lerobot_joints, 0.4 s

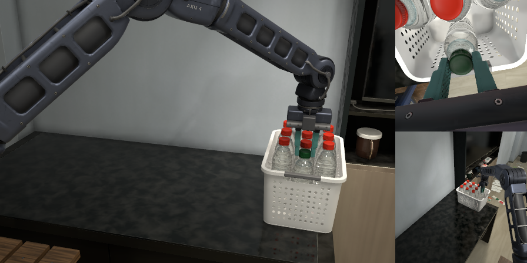R joints 50 46 0 73 0 61 -50, 707 -752 226, 0 0 -100, 0 -100 0, 31. Camera -385 -715 697, 90 22 -37, 24 -97 1
{"j1.pos": 49.9, "j2.pos": 46.3, "j3.pos": 0.1, "j4.pos": 73.1, "j5.pos": -0.3, "j6.pos": 60.6, "j7.pos": -49.6, "grip.pos": 28}

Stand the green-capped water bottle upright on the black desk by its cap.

{"j1.pos": 49.9, "j2.pos": 44.0, "j3.pos": 0.2, "j4.pos": 71.1, "j5.pos": -0.2, "j6.pos": 64.8, "j7.pos": -49.7, "grip.pos": 0}
